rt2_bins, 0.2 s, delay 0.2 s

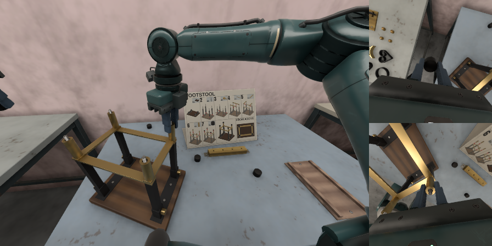R 429 -30 280, 0 0 -100, 71 -71 0, 21. L 513 433 358, 34 16 -93, 2 -99 -16, 31. Base. Head -10 34. Camera 117 -15 502, 82 -14 -56, -17 -98 0

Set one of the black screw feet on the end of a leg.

0 128 128 127 128 128 128 173 128 128 128 128 128 128 252 128 128 128 128 128
